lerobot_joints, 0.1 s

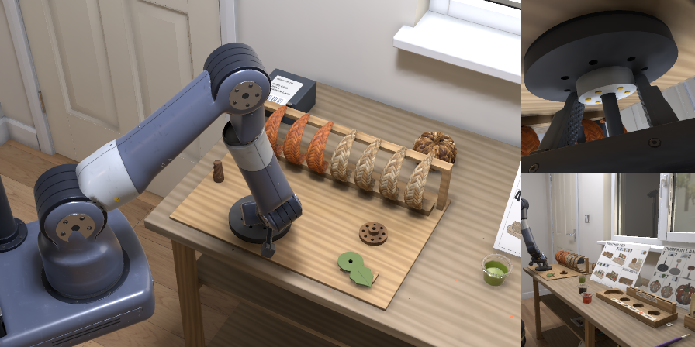R joints 7 63 100 76 47 25, 467 112 784, 12 70 -71, -99 17 0, 55. Torso joints 521. Base. Camera -55 -1100 2115, 29 67 -68, 91 -41 -2
{"j1.pos": 6.7, "j2.pos": 62.5, "j3.pos": 99.7, "j4.pos": 75.5, "j5.pos": 47.0, "j6.pos": 24.8, "grip.pos": 50, "t1.pos": 521.4, "forward.pos": 0.0, "left.pos": 0.0, "turn_left.pos": 0.0}

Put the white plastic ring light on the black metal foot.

{"j1.pos": 6.6, "j2.pos": 62.6, "j3.pos": 99.7, "j4.pos": 75.6, "j5.pos": 47.0, "j6.pos": 24.8, "grip.pos": 65, "t1.pos": 521.3, "forward.pos": 0.1, "left.pos": 0.0, "turn_left.pos": 0.0}
